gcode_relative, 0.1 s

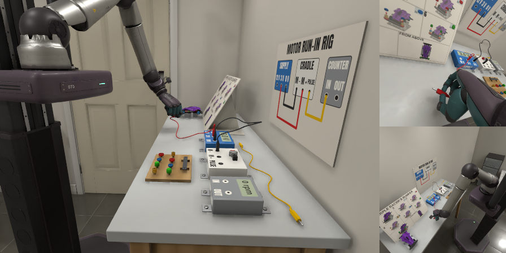R 252 479 60, 0 16 -99, 97 -25 -4, 0, tips 17 36 105, 19 55 107, 7 44 63, -10 43 56, -22 41 51. Base. Camera 628 -470 315, -29 92 -28, 95 30 1

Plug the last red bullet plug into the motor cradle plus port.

G91 G1 X10.4 Y-12.0 Z6.9 A3.8 B3.1 C-5.4 S0.0
